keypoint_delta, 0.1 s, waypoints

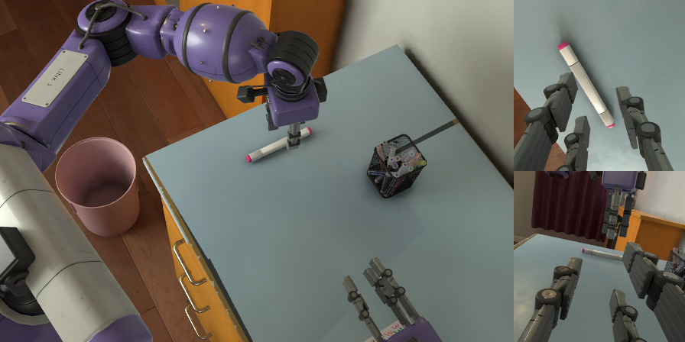R 235 1070 344, -49 0 87, 87 0 49, 38. L 114 1073 645, 7 100 6, 22 4 -97, 38. Camera 1949, 4 89 46, 100 -5 0

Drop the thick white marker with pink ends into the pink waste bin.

R501500500498500499498500500 L483515509499499495477502488
